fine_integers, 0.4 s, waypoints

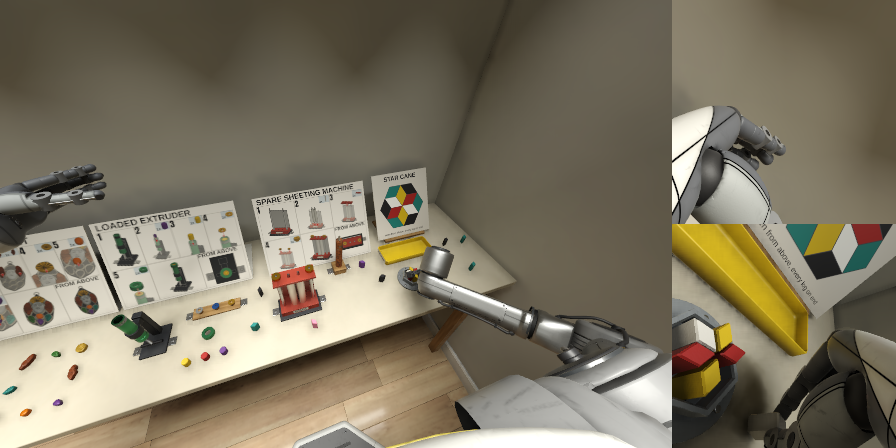R 493 -535 38, -19 -42 -88, 92 -40 -1, 0, tips 17 38 134, 17 63 135, 7 47 77, -11 44 68. L 598 288 516, 44 -90 -1, -89 -44 12, 104, tips 9 10 133, 25 -112 135, 7 -113 135, -11 -113 131. Base. Camera 134 -25 730, 71 -23 -67, -30 -95 0
49274,-53500,3818,23601,15489,-5906,37,1656,3831,13388,1727,6268,13518,707,4707,7664,-1078,4364,6793,59823,28801,51618,15723,-8532,14446,10370,877,989,13310,2491,-11247,13484,651,-11254,13532,-1137,-11324,13129,0,0,0

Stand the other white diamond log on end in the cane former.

49373,-53216,7616,23349,15771,-5849,21,1733,4917,13030,1898,5234,13146,709,4716,7251,-1078,4367,6381,59828,28795,51620,15717,-8537,14452,10370,877,989,13310,2492,-11247,13484,651,-11254,13532,-1137,-11324,13129,8,7,-1
